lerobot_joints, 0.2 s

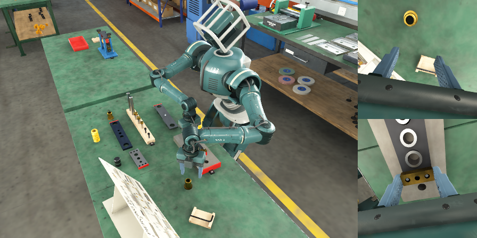R joints 82 -9 -93 91 -97 88 10, 315 140 74, -1 1 -100, 100 0 -1, 56. L joints 80 68 -72 88 86 -98 65, 469 430 151, 0 0 -100, -71 70 0, 66. Torso joints 382. Base. Camera 860 1149 1067, -34 -72 -61, -89 46 -4
{"right_j1.pos": 82.4, "right_j2.pos": -9.2, "right_j3.pos": -93.4, "right_j4.pos": 90.6, "right_j5.pos": -97.1, "right_j6.pos": 87.5, "right_j7.pos": 9.9, "right_grip.pos": 51, "left_j1.pos": 79.6, "left_j2.pos": 68.1, "left_j3.pos": -72.2, "left_j4.pos": 88.3, "left_j5.pos": 86.0, "left_j6.pos": -98.0, "left_j7.pos": 64.8, "left_grip.pos": 60, "t1.pos": 381.6, "forward.pos": 0.0, "left.pos": 0.0, "turn_left.pos": 0.0}

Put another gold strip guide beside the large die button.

{"right_j1.pos": 81.5, "right_j2.pos": -9.3, "right_j3.pos": -94.4, "right_j4.pos": 90.2, "right_j5.pos": -98.0, "right_j6.pos": 86.6, "right_j7.pos": 9.8, "right_grip.pos": 42, "left_j1.pos": 79.6, "left_j2.pos": 68.1, "left_j3.pos": -72.2, "left_j4.pos": 88.3, "left_j5.pos": 86.0, "left_j6.pos": -98.0, "left_j7.pos": 64.8, "left_grip.pos": 60, "t1.pos": 381.7, "forward.pos": 0.0, "left.pos": -0.1, "turn_left.pos": 0.0}
